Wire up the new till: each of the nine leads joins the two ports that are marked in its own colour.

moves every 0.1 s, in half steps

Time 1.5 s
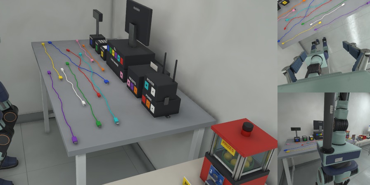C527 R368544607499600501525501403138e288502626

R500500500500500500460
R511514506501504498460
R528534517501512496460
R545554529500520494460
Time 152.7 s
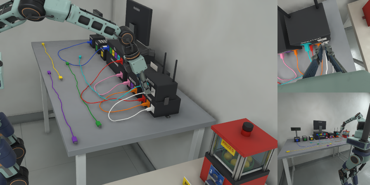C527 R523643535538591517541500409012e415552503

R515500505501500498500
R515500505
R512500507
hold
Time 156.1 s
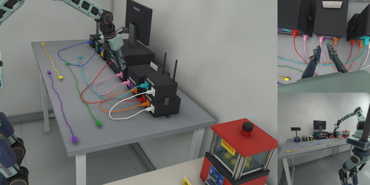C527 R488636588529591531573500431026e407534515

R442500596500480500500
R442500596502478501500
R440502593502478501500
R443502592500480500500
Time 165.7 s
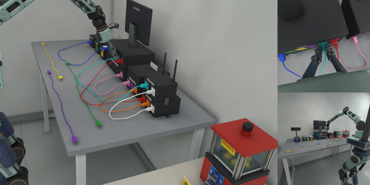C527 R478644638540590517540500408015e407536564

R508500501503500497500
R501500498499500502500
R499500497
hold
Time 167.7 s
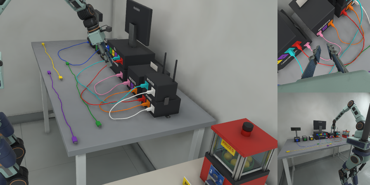C527 R473639595543590497491501400028e392519554

R497522397499536502500
R497520397500536500500
R497520397498538499500e502500488
R498522395497538501500
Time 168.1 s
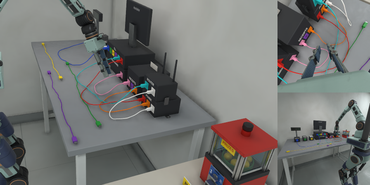C527 R472644572540590485463501407028e391518551

R498522395499536502500
R496522394500538500500
R495520396498538499500
R497520397498538499500
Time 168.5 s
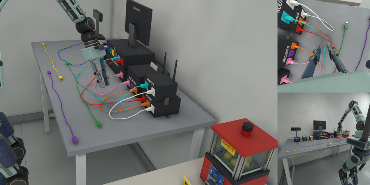C527 R471648549534590474438500421028e393519549

R498522395500538500500
R496522394500538500500
R495520396498536499500e525516473
R497520399498534499500e526518469
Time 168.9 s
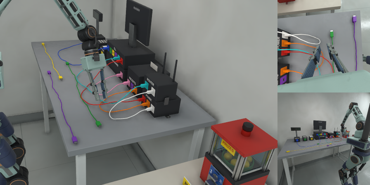C527 R471653526525590465418500442028e398522544

R496526401500534500500
R497530420500528500500
R499536455498518499500
R500532483
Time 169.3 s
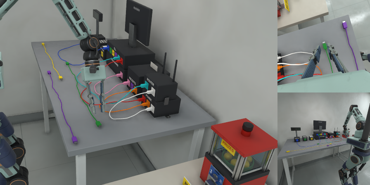C527 R470660509517590460408500460028e404527539

R501520496500502500500
R501510498500500500500
hold
hold
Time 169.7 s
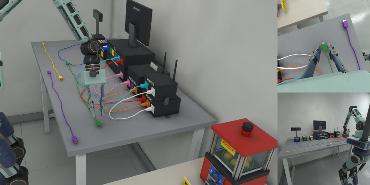C527 R470663509517590460408500461028e406529540

hold
hold
R499516502500496500500
R499534502500492500500
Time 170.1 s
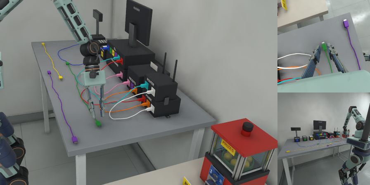C527 R470665509518590460409500459028e407530540

R500538500500492500500
R500534500500492500500
R500524500
R500516500
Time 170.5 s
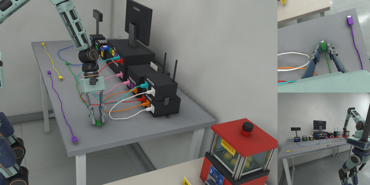C527 R470672509519590461411500455028e410534543

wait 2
R500500500
hold
R500500500500500500472
hold
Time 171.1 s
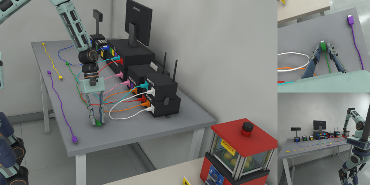C527 R470672509520590461411500455028e411535543

hold
hold
hold
hold
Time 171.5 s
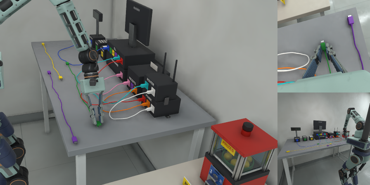C527 R470672509519590461411500455017e411535543

R500496500
R500472500
R499446502
R493424508500496500500
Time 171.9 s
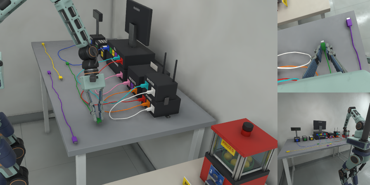C527 R470666509520590461411500455017e407530542

R488412515500492500500e441442476
R480412525499486502500
R474416535499480502500
R471424549499476502500
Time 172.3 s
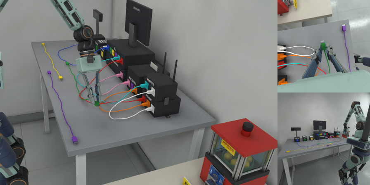C527 R466647514524590464416500445017e392517539

R471430562500476500500
R469438572500476500500
R471448581499474502500
R473456592499474502500
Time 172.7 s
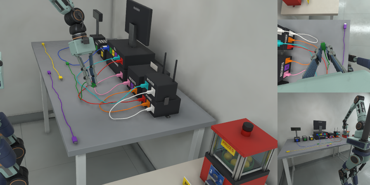C527 R459633530531590469428500430017e376509540

R471462596501474503500
R471466598502474501500
R473466599500476500500
R473468599500476500500
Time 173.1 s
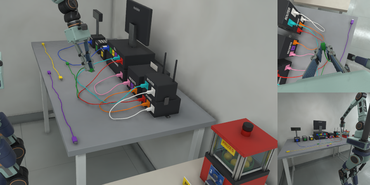C527 R453625551536590475443500418017e366505543

R474468601501474503500
R474472599501474503500
R477478602502474501500
R482488606500472500500
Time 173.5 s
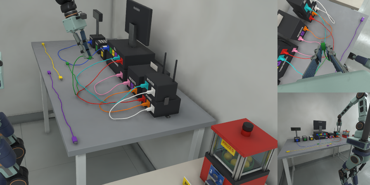C527 R448619573540590483461500408017e361504545

R488500604500472500500
R496514605502472501500
R498522606502472501500e544516525
R500526606503472499500
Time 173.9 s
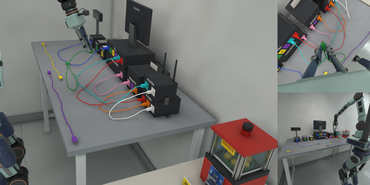C527 R446621597542590491481499402017e368507550

R502526605503472499500
R501526607502472501500
R500528604500472500500
R501528603501472498500
